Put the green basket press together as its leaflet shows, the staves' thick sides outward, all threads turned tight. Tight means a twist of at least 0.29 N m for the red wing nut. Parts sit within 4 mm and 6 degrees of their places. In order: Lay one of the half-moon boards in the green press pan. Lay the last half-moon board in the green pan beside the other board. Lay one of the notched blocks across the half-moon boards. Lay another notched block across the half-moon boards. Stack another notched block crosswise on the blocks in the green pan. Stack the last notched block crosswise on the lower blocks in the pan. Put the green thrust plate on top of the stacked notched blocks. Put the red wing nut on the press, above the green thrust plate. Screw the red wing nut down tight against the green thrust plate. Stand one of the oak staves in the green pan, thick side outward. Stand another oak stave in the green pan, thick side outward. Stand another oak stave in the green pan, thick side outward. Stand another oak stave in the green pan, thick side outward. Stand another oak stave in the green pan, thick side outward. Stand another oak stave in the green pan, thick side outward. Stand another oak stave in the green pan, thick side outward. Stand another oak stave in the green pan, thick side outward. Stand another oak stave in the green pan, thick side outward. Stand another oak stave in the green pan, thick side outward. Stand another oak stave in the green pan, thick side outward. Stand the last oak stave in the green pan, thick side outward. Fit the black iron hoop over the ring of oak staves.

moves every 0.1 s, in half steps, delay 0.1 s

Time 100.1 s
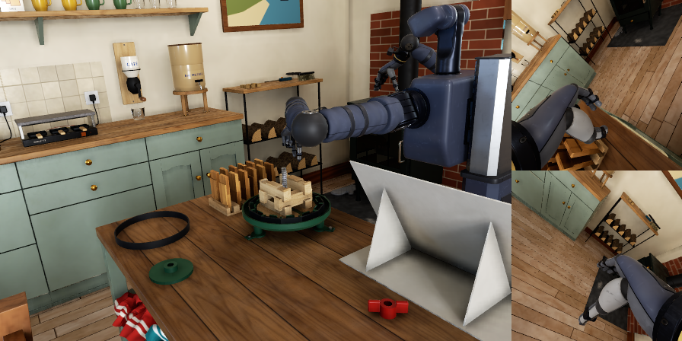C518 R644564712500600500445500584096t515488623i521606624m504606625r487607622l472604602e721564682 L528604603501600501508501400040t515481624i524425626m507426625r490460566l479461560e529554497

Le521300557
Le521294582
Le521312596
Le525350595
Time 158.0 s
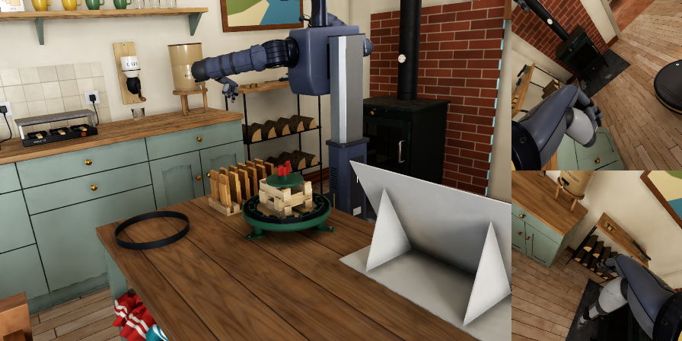C518 R568518838500600500447500585096t515488623i521606624m504606625r487607622l472604602e642519807 L462573780500600500413500451000t521456580i518453624m506456575r490460566l478462560e438527692

R496500501 B500500527
R498500498 L498500498 B500500533
B500500537
R498500498 B500500542
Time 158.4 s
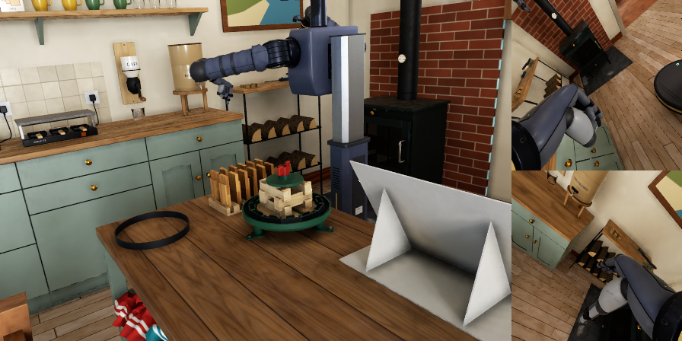C518 R554519838500600500440500580096t515488623i521606624m504606625r487607622l472604602e631519813 L454573770500600500418500443000t521456580i518453624m506456575r490460566l478462560e438527679

L500500498 B500500548
L500500498 B500500553
B500500557
B500500561
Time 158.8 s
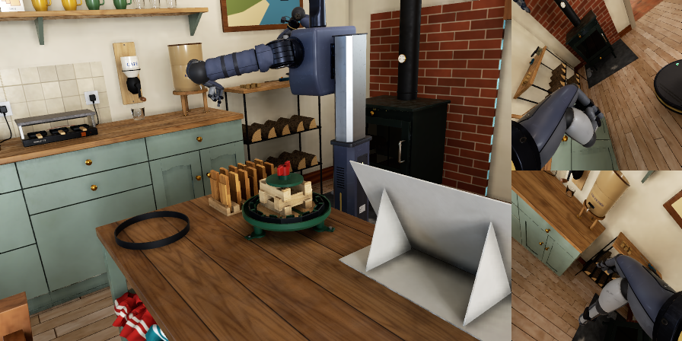C518 R532519833500600500429500570096t515488623i521606624m504606625r487607622l472604602e610519821 L443573752500600500427500432000t521456580i518453624m506456575r490460566l478462560e440527658

R500498498 L500500498 B500500566
B500500570
B500500573
L500500498 B500500576
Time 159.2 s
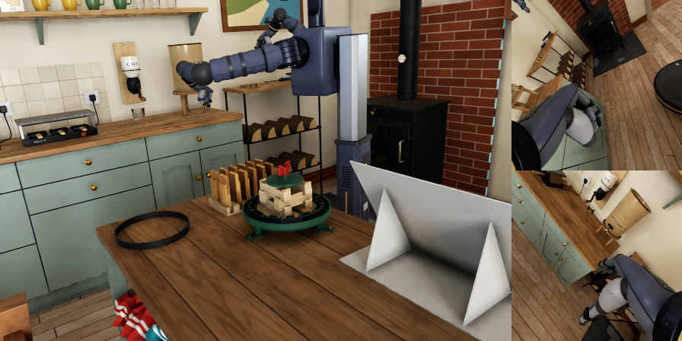C518 R503518822500600500416500555096t515488623i521606624m504606625r487607622l472604602e582519825 L432573724500600500442500419000t521456580i518453624m506456575r490460566l478462560e449527631

R500500498 B500500578
B500500581
B500500583
B500500585
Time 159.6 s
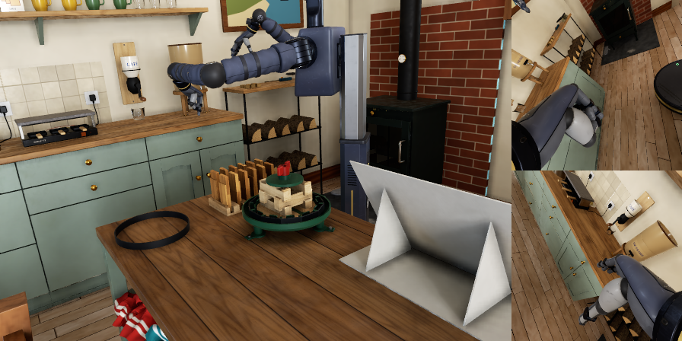C518 R473518801500600500406500534096t515488623i521606624m504606625r487607622l472604602e548519823 L427573690500600500463500407000t521456580i518453624m506456575r490460566l478462560e465527603

B500500586
B500500587
B500500587
B500500587
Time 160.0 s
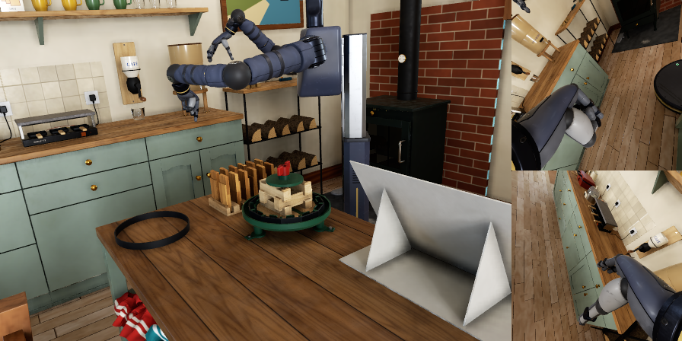C518 R447519772500600500400500508096t515488623i521606624m504606625r487607622l472604602e514519812 L431573652500600500487500401000t521456580i518453624m506456575r490460566l478462560e490527578

L502498500 B500500587
B500500586
B500500585
B500500583
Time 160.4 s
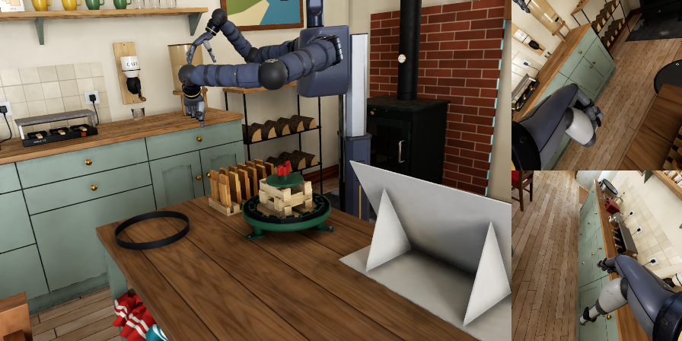C518 R429519737500600500402500483096t515488623i521606624m504606625r487607622l472604602e483519793 L444573617500600500513500401000t521456580i518453624m506456575r490460566l478462560e520527561

B500500581
B500500578
B500500575
B500500572
